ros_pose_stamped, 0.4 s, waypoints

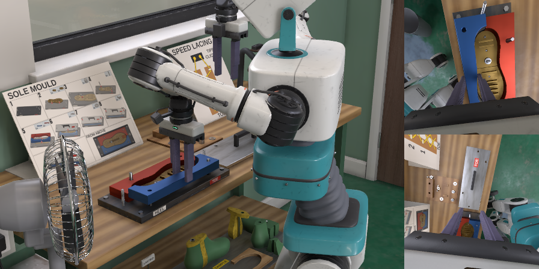R 300 -320 284, 0 0 -100, -91 41 0, 51. L 360 -39 62, 0 0 -100, 91 -42 0, 35. Base. Camera -152 1599 887, 25 -89 -38, -97 -26 -1
right_pose: {position: {x: 0.2997, y: -0.3204, z: 0.2843}, orientation: {x: -0.541, y: 0.841, z: 0.000, w: 0.000}}
right_gripper: {position: 0.0510}
left_pose: {position: {x: 0.3598, y: -0.0394, z: 0.0624}, orientation: {x: -0.843, y: -0.537, z: 0.000, w: 0.002}}
left_gripper: {position: 0.0346}
base: {forward: 0.0000, left: 0.0000, turn_left: 0.000}

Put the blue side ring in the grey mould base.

right_pose: {position: {x: 0.2993, y: -0.3204, z: 0.2845}, orientation: {x: -0.541, y: 0.841, z: 0.000, w: 0.001}}
left_pose: {position: {x: 0.3600, y: -0.0402, z: 0.0528}, orientation: {x: -0.843, y: -0.537, z: -0.003, w: 0.001}}
left_gripper: {position: 0.0247}
base: {forward: -0.0001, left: 0.0000, turn_left: 0.000}
